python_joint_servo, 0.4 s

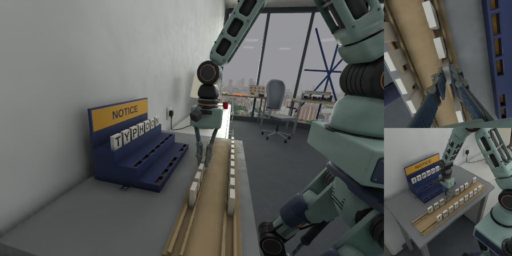R joints -8 34 -7 119 9 29 -95, 448 16 50, -1 1 -100, 100 -1 -1, 11. Torso joints 373. Base. Camera 392 544 312, 18 -94 -28, -98 -21 6
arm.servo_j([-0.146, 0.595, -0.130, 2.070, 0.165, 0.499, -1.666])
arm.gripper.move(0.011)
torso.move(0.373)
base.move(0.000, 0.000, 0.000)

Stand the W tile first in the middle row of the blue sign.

arm.servo_j([-0.150, 0.566, -0.136, 2.073, 0.158, 0.523, -1.659])
arm.gripper.move(0.000)
